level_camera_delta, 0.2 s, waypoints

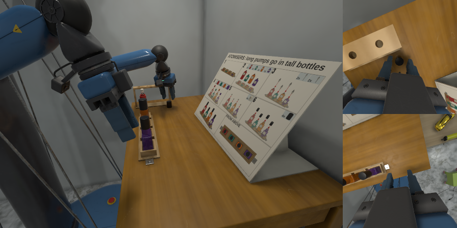R -99 162 306, 30 95 2, 6 0 -100, 41. L -28 254 818, 12 95 29, 92 0 -38, 41. Base. Camera 315, -2 40 92, 100 5 0

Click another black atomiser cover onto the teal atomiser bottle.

R500500500500500500500 L500516500 B500500500
